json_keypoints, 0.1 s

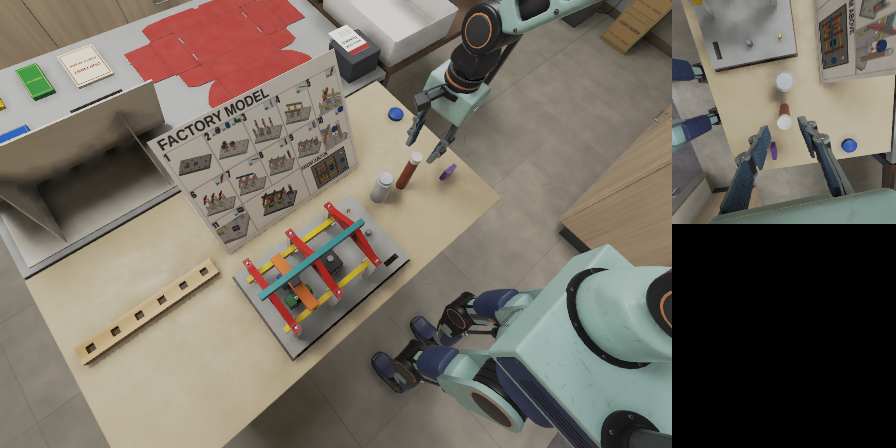R 463 -69 178, 0 1 -100, 100 10 0, 50. Base. Camera 283 408 741, 24 -32 -92, -63 -77 10
{"arm": {"points": [463.1, -70.5, 298.0, 428.0, -72.8, 178.1, 497.6, -65.9, 178.0]}, "base": [0.0, 0.0, 0.000]}

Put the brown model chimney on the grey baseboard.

{"arm": {"points": [461.7, -69.7, 286.0, 427.3, -72.8, 165.9, 496.9, -65.9, 166.1]}, "base": [-0.1, 0.0, 0.000]}
